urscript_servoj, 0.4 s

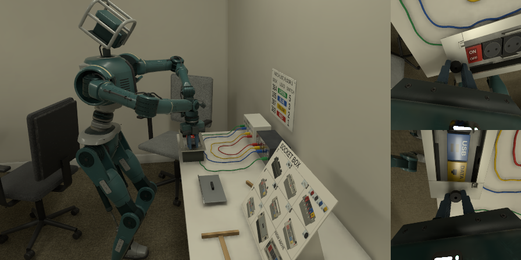R joints 81 29 -99 94 -100 76 -52, 461 -94 94, 1 2 -100, 87 50 2, 24. L joints 90 45 -113 113 -99 70 54, 393 183 92, -1 0 -100, -27 -96 0, 26. Torso joints 423. Base. Camera 726 -1610 728, -15 93 -34, 99 15 -3
servoj([1.4107, 0.4983, -1.7270, 1.6438, -1.7374, 1.3292, -0.9146]) # right
rq_move(199) # right
servoj([1.5666, 0.7940, -1.9666, 1.9786, -1.7289, 1.2154, 0.9429]) # left
rq_move(195) # left
set_torso([0.423])
set_base([0.000, 0.000, 0.0000])

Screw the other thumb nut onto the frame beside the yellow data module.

servoj([1.3784, 0.4919, -1.6974, 1.6468, -1.7858, 1.3546, 0.0259]) # right
rq_move(211) # right
servoj([1.5860, 0.7893, -1.9947, 1.9888, -1.7376, 1.2013, 0.0440]) # left
rq_move(209) # left
set_base([0.000, 0.000, 0.0001])
